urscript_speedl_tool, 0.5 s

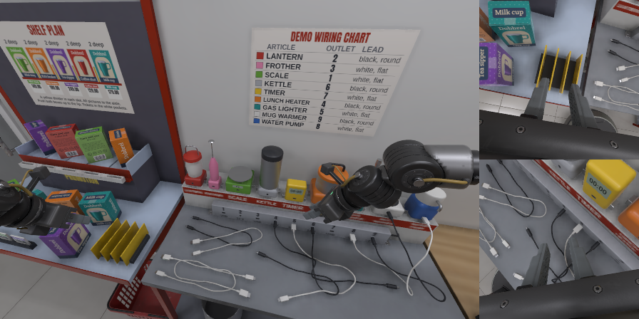R 215 484 400, -38 85 37, 70 0 72, 28. L -429 447 346, 10 86 51, 98 0 -19, 30. Base. Head -3 36. Camera 694, 0 59 81, 100 0 0

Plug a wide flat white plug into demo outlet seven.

speedl(in_tool([0.159, -0.157, 0.173, 0.46, 0.04, -0.68]), a=5) # right
rq_move(190) # right
speedl(in_tool([0.000, 0.000, 0.000, 0.00, 0.00, 0.00]), a=5) # left
rq_move(186) # left
set_base([0.000, 0.000, 0.000])
set_head([0.00, 0.00])
